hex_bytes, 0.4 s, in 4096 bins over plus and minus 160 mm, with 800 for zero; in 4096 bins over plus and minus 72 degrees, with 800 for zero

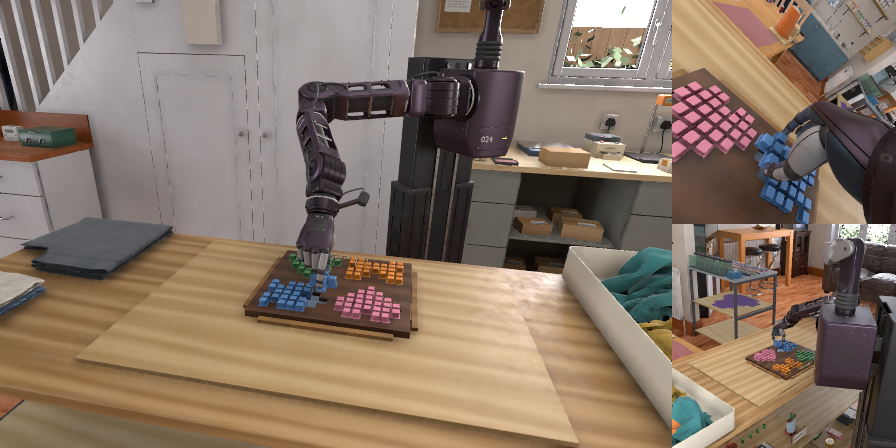R -14 365 664, 1 100 0, -16 0 -99, 30, tips 13 9 105, 12 66 105, 5 38 53, -9 35 47, -18 35 43. Base. Camera 444, 1 36 93, 100 -3 0

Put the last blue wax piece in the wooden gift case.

7527F48CC80A7FC81AD18800800800800800800800800800800800800800800800800800800
